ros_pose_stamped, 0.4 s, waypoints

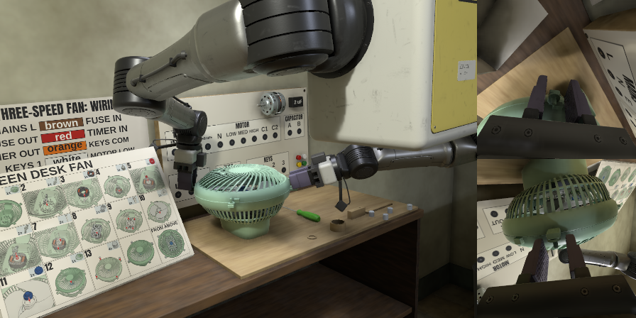R 407 -155 156, 73 63 -27, -65 76 0, 28. L 637 42 146, 11 10 -99, 65 -76 0, 28. Base. Camera -314 591 431, 77 -60 -20, -62 -78 -6
right_pose: {position: {x: 0.4068, y: -0.1548, z: 0.1556}, orientation: {x: -0.277, y: 0.748, z: 0.209, w: 0.566}}
right_gripper: {position: 0.0283}
left_pose: {position: {x: 0.6368, y: 0.0421, z: 0.1464}, orientation: {x: -0.935, y: -0.347, z: -0.071, w: 0.026}}
left_gripper: {position: 0.0283}
base: {forward: 0.0000, left: 0.0000, turn_left: 0.000}

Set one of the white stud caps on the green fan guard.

right_pose: {position: {x: 0.3917, y: -0.1678, z: 0.1633}, orientation: {x: -0.277, y: 0.748, z: 0.209, w: 0.566}}
left_pose: {position: {x: 0.6368, y: 0.0422, z: 0.1654}, orientation: {x: -0.935, y: -0.348, z: -0.071, w: 0.026}}
